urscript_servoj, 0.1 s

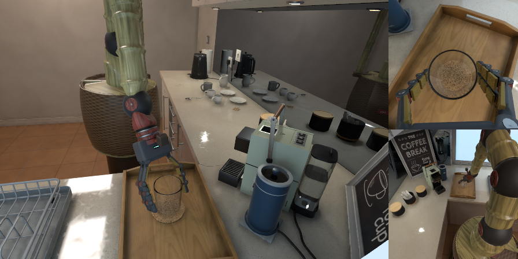R joints 37 18 51 85 121 12 42, 582 -357 62, 52 -17 -84, -31 -95 0, 102. Torso joints 370. Camera 856 -714 520, -44 77 -47, 85 52 5
servoj([0.6515, 0.3173, 0.8964, 1.4845, 2.1062, 0.2107, 0.7411])
rq_move(58)
set_torso([0.370])

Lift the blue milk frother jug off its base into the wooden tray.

rq_move(47)
